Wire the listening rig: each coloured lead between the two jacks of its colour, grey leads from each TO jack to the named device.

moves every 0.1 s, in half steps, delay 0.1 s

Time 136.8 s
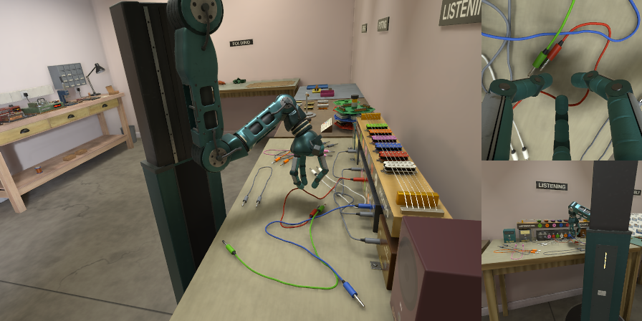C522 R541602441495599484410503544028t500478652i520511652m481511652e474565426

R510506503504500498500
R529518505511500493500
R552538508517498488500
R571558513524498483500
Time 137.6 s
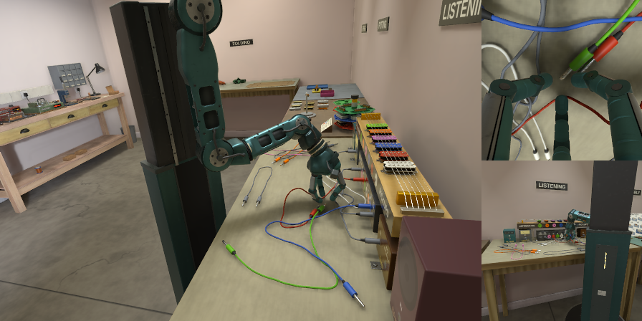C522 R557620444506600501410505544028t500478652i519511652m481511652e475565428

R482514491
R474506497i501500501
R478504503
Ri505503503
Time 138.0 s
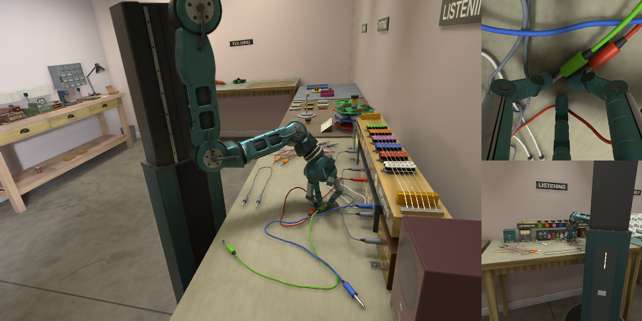C522 R553622443508600502410506544025t500478652i515509650m481511652e472565426

hold
R496502499i507504504
Ri508505504
Ri508505504
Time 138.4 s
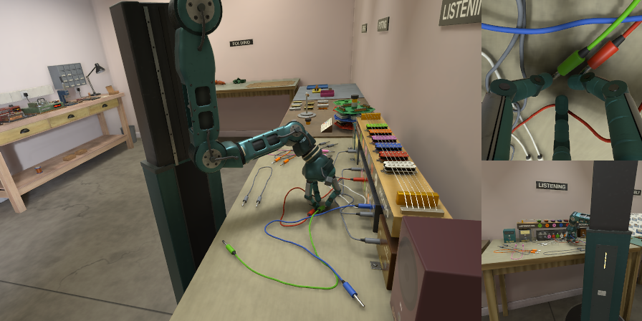C522 R553621444508600502410506544025t500478652i516509651m481511652e471565426

Ri509505503
Ri509505504
Ri510506504
hold
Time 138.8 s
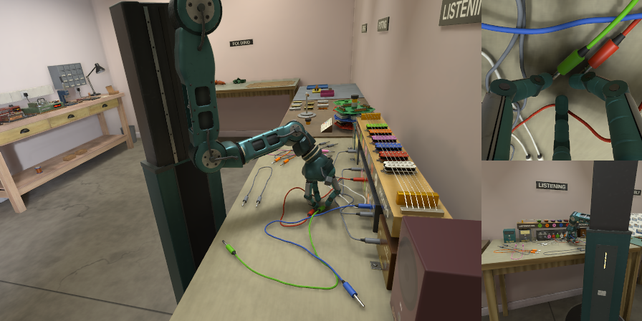C522 R553621444508600502410506544026t500478652i517510652m481511652e471565426

hold
R495506491i510506503
R492506481i511506503
R487506475
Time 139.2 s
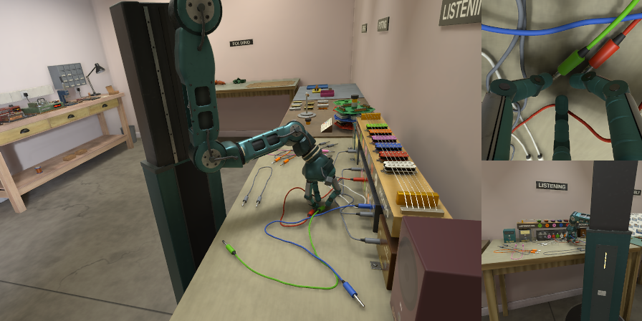C522 R552621442507600502410506544028t500478652i519511652m481511652e470565426

R481504475i510506503
R481502475i503502501
R480502474i501501501
R481502475i500500501
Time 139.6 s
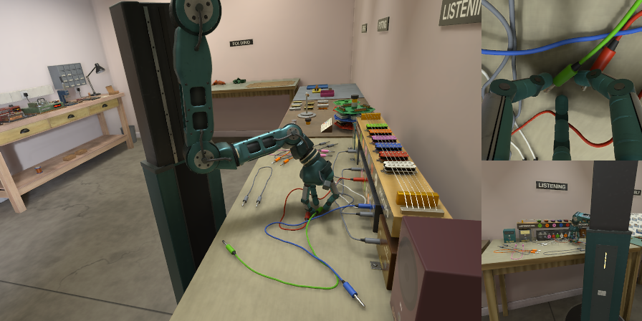C522 R549622437507600502410506544031t500478652i523513653m481511652e466565425

R481502475i500500501
R480502477
R480502477i501500500
R487502485
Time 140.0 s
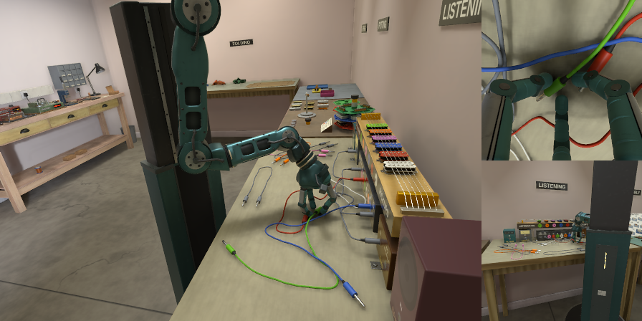C522 R545622433507600502410506544029t500478652i520512653m481511652e461564424

R493502492i501501500
hold
hold
hold
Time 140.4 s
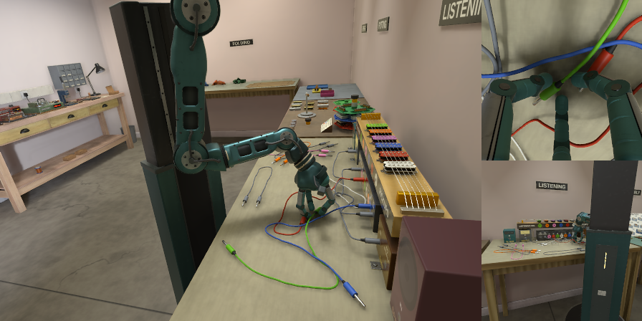C522 R545622432507600501410506544028t500478652i520511653m481511652e460564424

R503500502500504500500
R505500504500508500500
R506502505500510500500i501500500
R506504505500510500500
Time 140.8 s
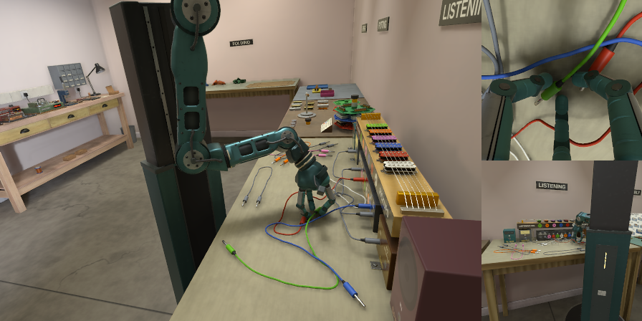C522 R545622432507600501412506548029t500478652i521512653m481511652e462564424

Ri499500500
R503504502
hold
Ri499499500
Rt500502500i497499500m502499500
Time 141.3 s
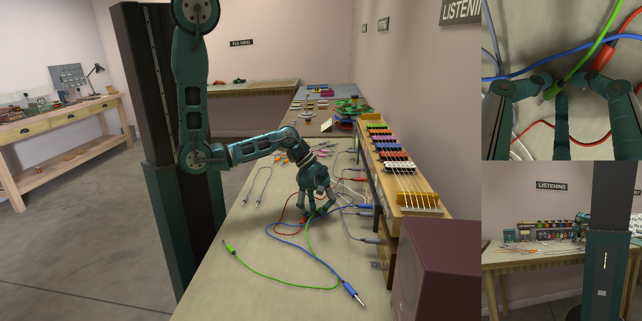C522 R546622433507600500414506550029t500478652i521512652m481511652e463564424

Rt500505500i496497500m504498500
R502506501
R502506501t500505500i496498500m504498500
R502508501t500505500i497498500m504498500
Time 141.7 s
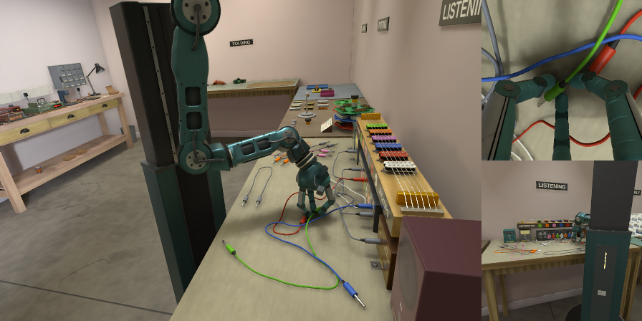C522 R546622433507600500414506550021t500482652i517510652m484509652e463564424

Rt500499500i497498501m501500500
Rt500499500
Ri497498501
Ri497498501
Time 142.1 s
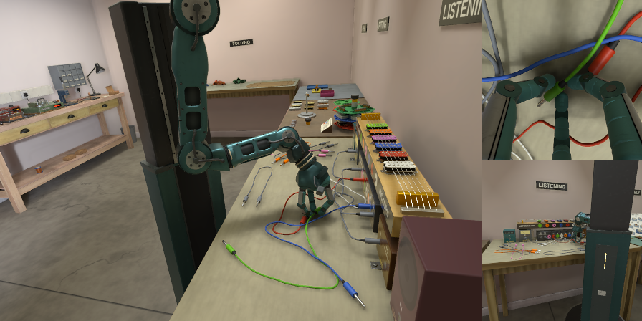C522 R546622433507600501414506550018t500482653i514508652m485509652e463564424

Ri497498501
Rt500504498i497498499m504498498
R503508502t500512494i489493493m513492493
R503506502t500519491i481489487m521488487
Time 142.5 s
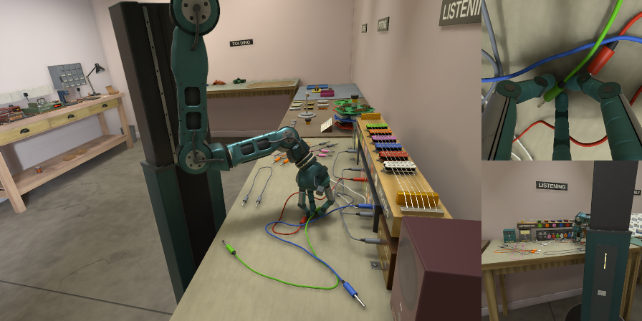C522 R546623433507600501414505550014t500483652i511506651m487507651e463564424

R503488502498502499500t500520490i479488486m522487486
R502468504498504499500
R507440513500514500500t500521489i485491489
R513424523503526500500t500516493i491495495m511494494
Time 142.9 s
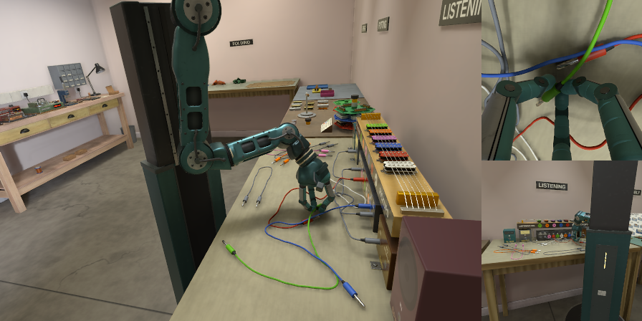C522 R546617434507600500416506554006t500482653i506503648m492505649e464565424

R525434540507542501500t500517492i491495494m512493493
R532458553509556502500t500519491i488493492m514492491
R539478564508568503500t500521489i485492490m517490489
R541490568506574502500t500522489i485491489m518490488
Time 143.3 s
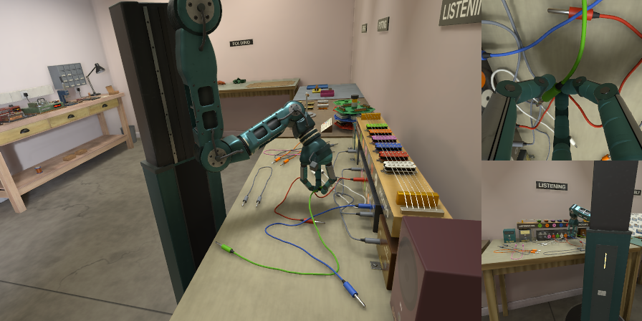C522 R552607444507600502441502581007t500482653i506503648m492505649e480565429

R542498573507574498500
R543506572509572495500
R555522563508564493500
R565536546507552495500
